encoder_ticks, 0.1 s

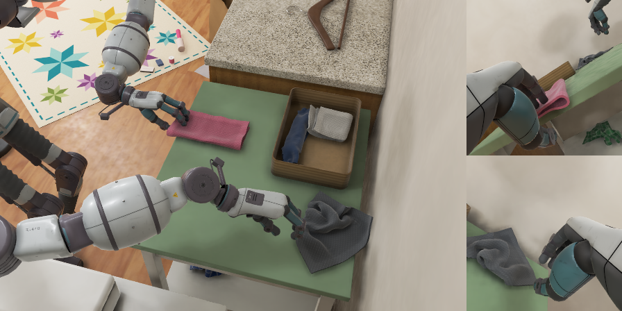R joints 95 44 -70 86 23 -46 59, 983 -252 113, 44 0 -90, 90 1 44, 30, tips 21 33 153, 30 83 155, 6 83 155. L joints 86 55 -111 135 -42 -88 106, 566 135 -1, 70 -3 -72, -72 3 -70, 51, tips 22 -23 153, 30 -94 154, 6 -94 154. Torso joints 407. Camera 1004 -855 1079, -16 63 -76, 97 23 -1
3127,2554,1249,3027,2305,1528,2721,30,21,33,153,30,83,155,6,83,155,3024,2670,781,3587,1570,1051,3255,51,22,-23,153,30,-94,154,6,-94,154,407

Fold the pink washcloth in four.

3127,2554,1249,3027,2305,1528,2721,31,21,32,154,30,83,155,6,84,155,3022,2669,783,3582,1555,1050,3261,43,22,-26,153,30,-89,154,6,-90,154,407
